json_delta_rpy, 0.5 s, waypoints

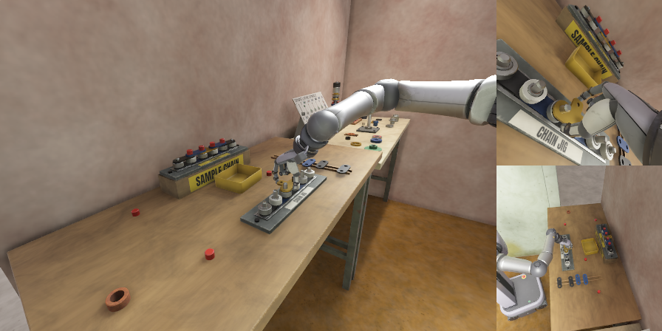R 533 -96 45, -1 -2 -100, 93 -37 0, 32, tips 12 9 104, 14 69 105, 6 38 53, -8 36 47. Base. Camera 376 466 340, 41 -83 -38, -91 -42 -6

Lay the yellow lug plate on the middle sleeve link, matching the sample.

{"arm": {"position": {"x": 0.3, "y": -0.4, "z": 8.2}, "grip": 0.50, "thumb": {"thumb_x": -0.1, "thumb_y": -7.5, "thumb_z": 0.0}, "index": {"index_x": -0.9, "index_y": 6.7, "index_z": -0.1}, "middle": {"middle_x": 0.0, "middle_y": -0.2, "middle_z": 0.3}, "ring": {"ring_x": 0.0, "ring_y": -0.7, "ring_z": 0.6}}}
